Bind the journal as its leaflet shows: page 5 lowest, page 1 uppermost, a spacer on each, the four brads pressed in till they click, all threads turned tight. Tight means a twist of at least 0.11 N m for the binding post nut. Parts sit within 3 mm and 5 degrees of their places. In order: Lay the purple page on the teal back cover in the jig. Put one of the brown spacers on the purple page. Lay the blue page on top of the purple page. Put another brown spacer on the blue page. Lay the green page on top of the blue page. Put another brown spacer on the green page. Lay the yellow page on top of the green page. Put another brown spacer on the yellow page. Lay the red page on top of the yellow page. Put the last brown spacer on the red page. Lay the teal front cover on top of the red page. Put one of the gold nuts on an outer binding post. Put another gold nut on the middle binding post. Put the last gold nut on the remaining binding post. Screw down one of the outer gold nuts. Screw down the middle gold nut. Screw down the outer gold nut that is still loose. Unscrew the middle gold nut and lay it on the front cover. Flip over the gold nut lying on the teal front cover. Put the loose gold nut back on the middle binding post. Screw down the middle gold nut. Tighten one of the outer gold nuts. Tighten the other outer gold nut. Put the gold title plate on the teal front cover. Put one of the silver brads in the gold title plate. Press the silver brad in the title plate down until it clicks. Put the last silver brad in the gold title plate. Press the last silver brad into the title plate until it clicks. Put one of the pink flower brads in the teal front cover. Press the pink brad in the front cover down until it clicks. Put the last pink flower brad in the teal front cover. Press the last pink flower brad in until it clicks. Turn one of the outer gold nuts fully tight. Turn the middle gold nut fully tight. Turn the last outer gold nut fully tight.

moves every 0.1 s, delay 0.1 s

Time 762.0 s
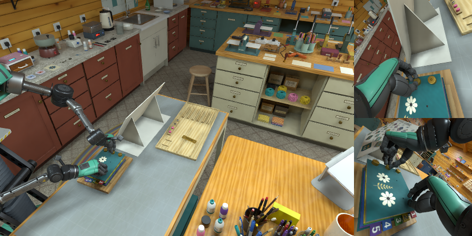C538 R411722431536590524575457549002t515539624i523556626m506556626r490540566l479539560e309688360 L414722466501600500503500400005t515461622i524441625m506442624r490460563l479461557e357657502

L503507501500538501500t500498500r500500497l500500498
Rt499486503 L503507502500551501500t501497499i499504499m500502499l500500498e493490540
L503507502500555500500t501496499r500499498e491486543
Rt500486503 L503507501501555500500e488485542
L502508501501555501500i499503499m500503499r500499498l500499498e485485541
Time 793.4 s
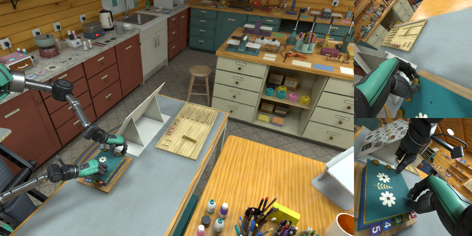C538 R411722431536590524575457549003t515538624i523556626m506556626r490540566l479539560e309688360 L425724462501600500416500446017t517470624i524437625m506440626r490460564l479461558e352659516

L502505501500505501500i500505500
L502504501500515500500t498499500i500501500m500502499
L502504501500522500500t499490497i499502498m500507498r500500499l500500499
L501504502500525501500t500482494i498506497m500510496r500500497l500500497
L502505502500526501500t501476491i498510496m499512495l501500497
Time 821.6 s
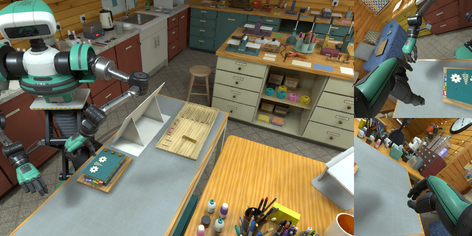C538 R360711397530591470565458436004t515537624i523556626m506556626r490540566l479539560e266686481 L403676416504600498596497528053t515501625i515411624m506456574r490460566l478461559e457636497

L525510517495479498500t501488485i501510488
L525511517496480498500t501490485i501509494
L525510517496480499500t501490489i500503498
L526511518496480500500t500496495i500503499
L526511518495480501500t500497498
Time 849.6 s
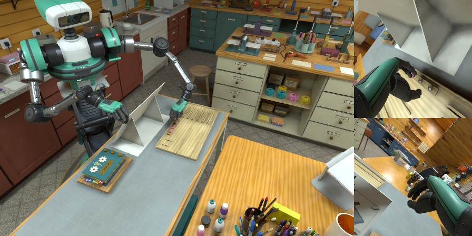C538 R439670468541591488587458475004t515537624i523556626m506556626r490540566l479539560e323678487 L500726546500600500580500560037t515481625i524429626m506429626r490460566l479461559e476635609

Lt500496499i500506499m500504499r500500498l500500499
Lt500498500i500501500m500502500r499500500l500500501
Lt500498500m501500500l499500500
Lt500494499i499502499m500502499r500500499l500500498
L499507499t499500500i499500500m501500500r500500501l501500500
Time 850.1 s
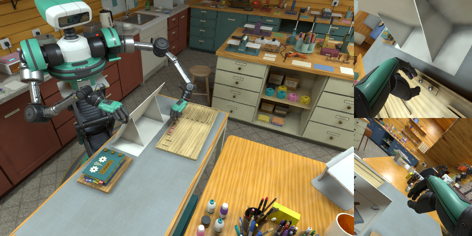C538 R439670468541591488587458475004t515537624i523556626m506556626r490540566l479539560e323678487 L500726546500600500580500560028t515476624i524433625m506433625r490460566l479461560e476635609

L497517499t500496500i500502500m500502500r501500500l501500500
L496522499t500495499i500502500m500502500r500500497l500499498
L498520500t500499500i501500500m499500500r500500501l500500501
L499516499t500502501i500498501m500498501
L500514500499500499500r500500502l500500502
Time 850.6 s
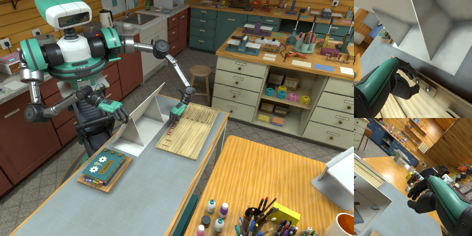C538 R439670468541591488587458475004t515537624i523556626m506556626r490540566l479539560e323678487 L499733545500600500580500560020t515470623i523436625m506435625r490460564l479460558e476638606

L500510500i500498500
L500505500
L500502500
hold
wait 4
L500502501m500499500
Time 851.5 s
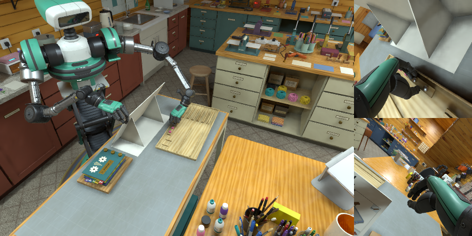C538 R439670468541591488587458475004t515537624i523556626m506556626r490540566l479539560e323678487 L499737545500600499580500560026t515473625i524433625m506433625r490460566l478461560e476640605

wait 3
L500503500
L500504500
hold
hold
Lt500500499
L500504501
hold
Lt500499500
L500502500t500497500i500501500m500500501
Lt501493499i500503500m500502500r500500498l501500498
Lt501490498i500504499m500503499r500500497
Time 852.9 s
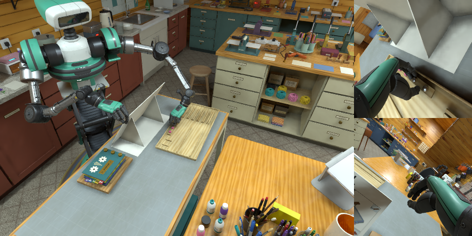C538 R439670468541591488587458475004t515537624i523556626m506556626r490540566l479539560e323678487 L499737545500600499580500560026t515474624i523433625m506434624r490460566l478461560e476640605

Lr500500497l501500497
Lr500500497
Lr500500497l500500498
Lr500500497l500500498
L500501500r500500497l500500498
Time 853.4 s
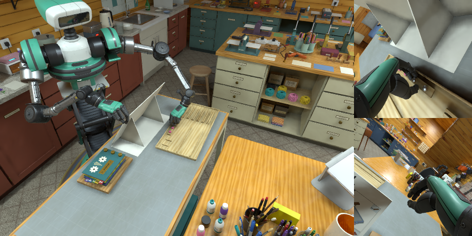C538 R439670468541591488587458475004t515537624i523556626m506556626r490540566l479539560e323678487 L499737545500600500580500560019t513469623i524436625m506436624r490460562l479460556e476640605

Lr500500497l500499498
Ll500499498
L500500500r500499498l500499498
Ll500499498
hold
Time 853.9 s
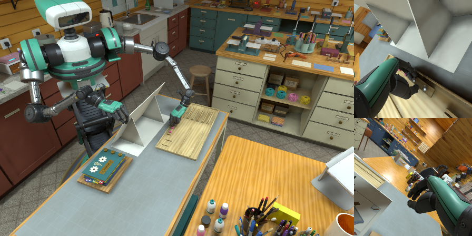C538 R439670468541591488587458475004t515537624i523556626m506556626r490540566l479539560e323678487 L499737545500600500580500560018t513469623i524436625m506436624r490460558l478459552e476640605

Lr499499499l500499499
hold
Lr500499499
Lr500498499
hold
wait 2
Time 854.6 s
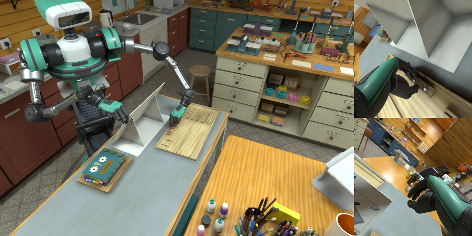C538 R439670468541591488587458475004t515537624i523556626m506556626r490540566l479539560e323678487 L499737545500600500580500560018t513469623i524435625m506436624r490457556l478458551e476640605

L499499500
hold
hold
Lt501497499i499503500m500503500
Lt500504502i500499501m500499502r500503510l501503508
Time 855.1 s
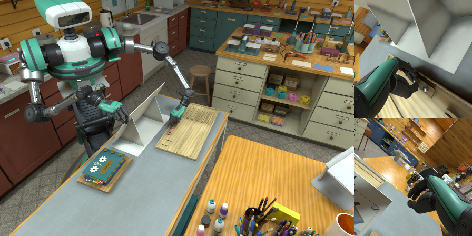C538 R439670468541591488587458475004t515537624i523556626m506556626r490540566l479539560e323678487 L499736545500600500580500560012t515464622i523437624m506437623r490457556l478458551e476640605

Lt500502502i500501501m500502502
Li501502501m500503501
Lt500497501i500504500m500505500l500500502
Lt500496500i500505500m500500499l500500501
Lt500496500i500505500m500499500
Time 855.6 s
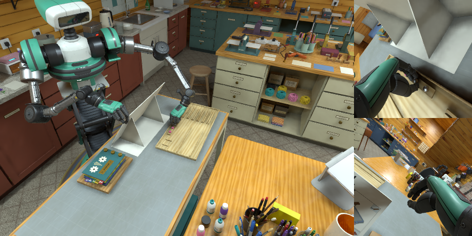C538 R439670468541591488587458475004t515537624i523556626m506556626r490540566l479539560e323678487 L499736545500600500580500560010t515465624i524440625m506440626r490460566l479461559e476640605

Lt500495500i500501500
Lt500498499i500501499m500502500
L499501500t500500499m500501500
L498502499t500498499
Lt501493498i499503499m500502499r500500499l500500499
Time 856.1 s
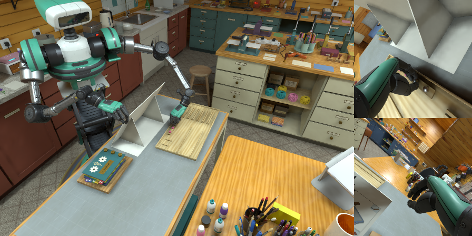C538 R439670468541591488587458475004t515537624i523556626m506556626r490540566l479539560e323678487 L499736545500600500580500560008t515463624i524442625m506439626r490460566l479461560e476640605

Lt501490498i499504499m500503499r500500497l501500497
Lt501492498
Lr500500497l501499497
Lm500504498r500500497l501500497
Ll500500498
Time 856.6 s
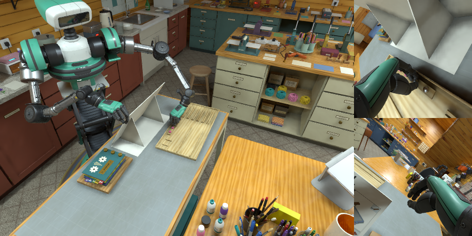C538 R439670468541591488587458475004t515537624i523556626m506556626r490540566l479539560e323678487 L499736545500600500580500560006t515461624i524442625m506439626r490460563l479461557e476640605

Lr500500497l500500498
L500501500t500496499i500502499m500502499r500500499
Lt500499500i500501500m500501500r500500501l500500501
Lt500501500i500499500m500499500
Lt500501500i500498500m500498500
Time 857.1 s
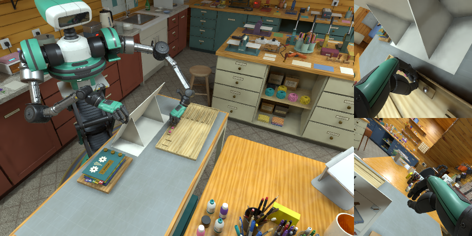C538 R439670468541591488587458475004t515537624i523556626m506556626r490540566l479539560e323678487 L498736545500600500580500560007t515462625i524442625m507439625r490460560l479461555e476640605

Lt500502500i500497500m500497500
Lt500503500i500497500m500497500
Lt500507500i500496500m500496500r500500502l501500501
Lm500498500l500500502
Lm500501500r500500502
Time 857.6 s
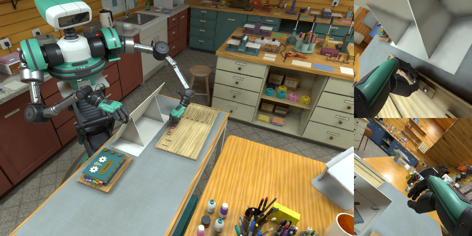C538 R439670468541591488587458475004t515537624i523556626m506556626r490540566l479539560e323678487 L499736545500600500580500560017t515467625i524437625m507434625r490460562l479461556e476640605

Lr500500502l500500502
L500501499r500500502
L499501498i499499500r500500502l500500502
L498501497t500495500i499504500m500505500
Li500505500
Lt500495500m500506500
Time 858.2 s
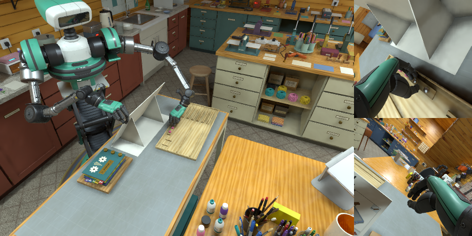C538 R439670468541591488587458475004t515537624i523556626m506556626r490540566l479539560e323678487 L498736544500600500580500560018t515469625i523437625m507437625r490460565l478461559e476640605

Lt500495500i500505500m500506500
Lt501500500i500505500m500506500
Li500505500m500501500
Lt501494498i500501499m500502498
Lt500488497i499501499m499503498r500499498l501500499
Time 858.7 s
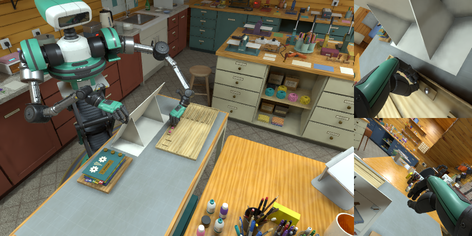C538 R439670468541591488587458475004t515537624i523556626m506556626r490540566l479539560e323678487 L498736544500600500580500560008t515467625i524444626m507444626r490460566l478461559e476640605

Lr500500497l501500497
Lt500491498i499503499r500500497
L500502500r500500497l501500497
Li499504498m500505498r500500497
Lr500500497l500500498
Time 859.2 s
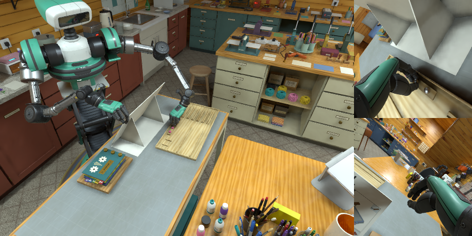C538 R439670468541591488587458475004t515537624i523556626m506556626r490540566l479539560e323678487 L498736544500600500580500560006t515464625i524442626m506443626r490460562l479461556e476640605

Lt501491497r500500497l500500498
Li499504499l500500498
Lt500492497m500504498
Lt500497499i500502499m500502499
Lt500501500i500500499m500499500r500500501l500500501
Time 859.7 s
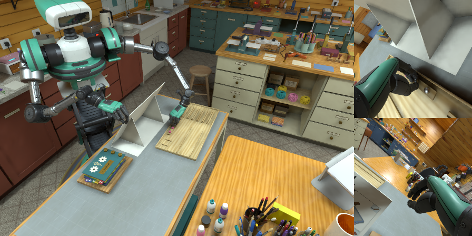C538 R439670468541591488587458475004t515537624i523556626m506556626r490540566l479539560e323678487 L498736544500600500580500560006t515464624i523443625m506443625r491460558l479461553e476640605

Lt500501500i500499500
Lt500502500i500498500m500498500
Lt500502500i500497500m500497500
Lt500505500i500495500m500495500l500500501
Lt500505500r500500503l500500502
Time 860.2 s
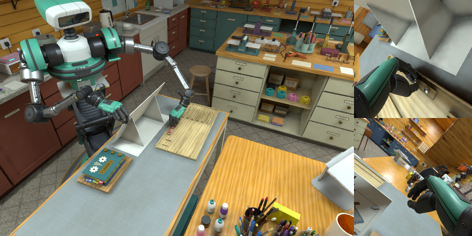C538 R439670468541591488587458475004t515537624i523556626m506556626r490540566l479539560e323678487 L498736544500600500580500560011t515466624i524440625m506440625r491460559l479461554e476640605

Lt500505500i500499500l500500503
Lr499499503l500500503
Lr499499504
Li500500501l500500502
L500502500t501500500m501501500l501500502
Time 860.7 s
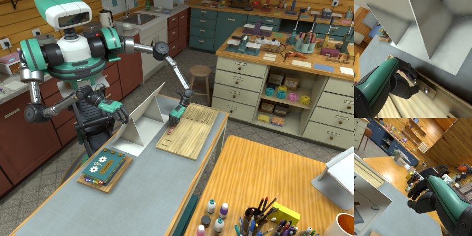C538 R439670468541591488587458475004t515537624i523556626m506556626r490540566l479539560e323678487 L498737544500600500580500560018t515471624i524438625m506438625r490460564l478461558e476640605

Lt500495500i500504500m500505500
Li500506500
Lt500495500i500506500m500505500
Lt500495500i500501500m500505500
Lt500494500m500505500
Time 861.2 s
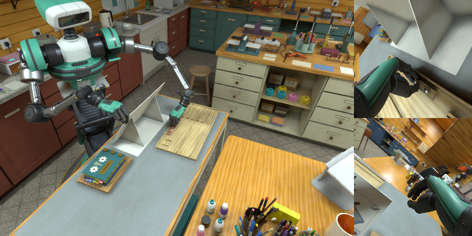C538 R439670468541591488587458475004t515537624i523556626m506556626r490540566l479539560e323678487 L498736544501600500580500560010t515468625i524442626m506443625r490459566l479461559e476640605

Lt500494500m500500499
L500503500t501496499i500503499m500502499
Lt501492497i499505499m500504498r500500499l500500499
Lt501489496i499507498m500507497r500500497l500500497
hold
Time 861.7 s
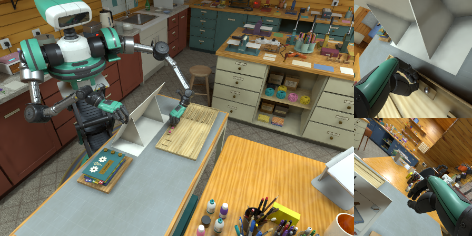C538 R439670468541591488587458475004t515537624i523556626m506556626r490540566l479539560e323678487 L498736544501600500580500560006t515465625i524443625m506445625r490459565l479461559e476640605

Lt501489497r500500497l501500497
Lr500500497l501499498
Ll501499498
Lr500500497l500500498
hold
L500501500r500499497l500500498
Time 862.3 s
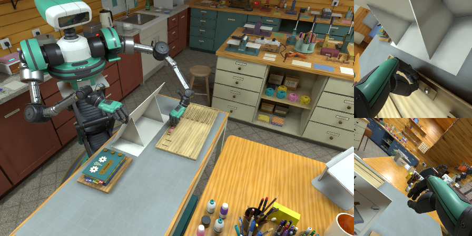C538 R439670468541591488587458475004t515537624i523556626m506556626r490540566l479539560e323678487 L498736544500600500580500560006t515465625i524444625m507445625r490460560l479460554e476640605

L500499500
L500495500
L500490500m499506498r500499498l500499499
L500484500
L500476500
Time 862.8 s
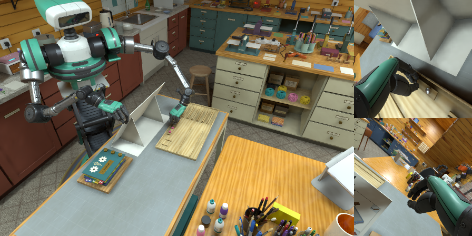C538 R439670468541591488587458475004t515537624i523556626m506556626r490540566l479539560e323678487 L498734544500600500580500560005t515465625i524444625m506445625r490458557l478459552e476639606

L500475500
L500484500
hold
hold
hold
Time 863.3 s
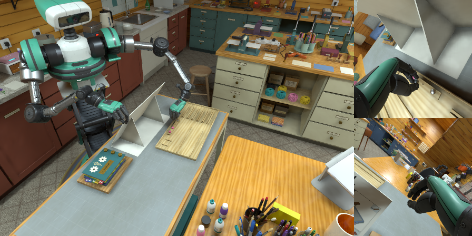C538 R439670468541591488587458475004t515537624i523556626m506556626r490540566l479539560e323678487 L498725544501600500580500560005t515465625i524444625m506446625r490458556l478459552e475635610

R483502488501505501500 L498483486501497496500
R465502475501509502500 L495465471503495492500
R454503467502512503500 L493453461503493490500
R454503467502512503500 L491454460504493490500
R455503467502512503500 L492457458503492489500
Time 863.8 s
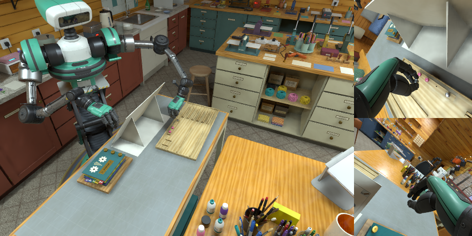C538 R426671459536592485585461464004t515537624i523556626m506556626r490540566l479539560e316678486 L497712533510599504575490565005t515465625i524444625m506446625r490458556l478459552e475632612

R456503468502512503500 L491461455502491489500e504489485
R457503468502512504500 L490464454500490489500
R456503468502512504500 L488465452499490489500
R456503467502511503500 L486468451497489489500
R455503468502512503500 L484471450496488490500t500490496m500503498r500499499l500499499
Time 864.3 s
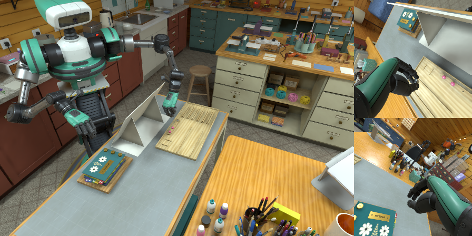C538 R404672442528594482577467446004t515537624i523556626m506556626r490540566l479539560e302677485 L493692511528596509561475575005t515465625i524444625m506446625r490458556l478459552e477627604

R456503467502512503500 L482473450494487490500
R456502468502512503500 L480474450492487491500e500489469
R456503468502512503500 L478478450490486492500e498487468
R459503470502511503500 L477480450489485493500e496489465
R473502480501507503500 L474485451487485495500
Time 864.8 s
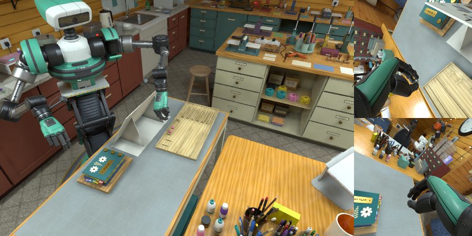C538 R382673425520596480566472430004t515537624i523556626m506556626r490540566l479539560e290674485 L484679486541591507538476589005t515464624i524444625m506446625r490457556l478458551e478623588

R489502492 L472489454486485496500
L471495459485485498500
L470497461485485500500
L468502465485485502500e491502472
L466505468485485504500
